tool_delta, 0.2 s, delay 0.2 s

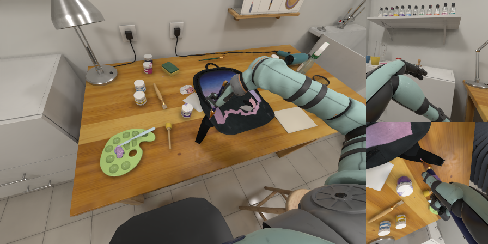R 102 351 364, -73 32 60, -16 78 -61, 0, tips 59 77 67, 19 41 53, 4 38 45. L -499 403 18, 29 43 86, 78 41 -47, 81, tips 13 10 103, 18 -89 104, 3 -89 105. Base. Head -17 44. Camera 522, 5 83 56, 100 -6 0

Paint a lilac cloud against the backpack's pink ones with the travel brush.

R581457460509514505500t495503500i500501497m500502499 L500500500500500500500 B500500500 E499500
